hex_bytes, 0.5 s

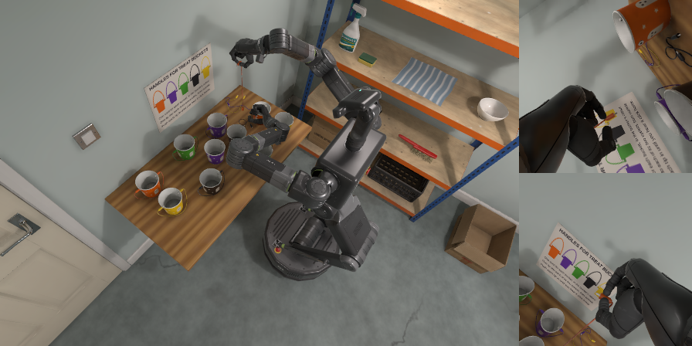R -35 810 1018, -28 95 14, -85 -31 42, 0, tips 18 35 107, 19 54 108, 7 45 63, -10 43 56, -22 42 51. L 16 1117 1025, -95 18 25, -25 0 -97, 4, tips 18 -33 107, 18 -61 108, 6 -43 75, -10 -40 66, -21 -39 60. Base. Camera 2143, 6 85 52, 100 -7 0

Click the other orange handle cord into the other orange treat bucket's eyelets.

800800800800800800FF4800800800800800800800800800800800800800800800800800800800800800F43800800800800800800800800800800800800800800800800800800
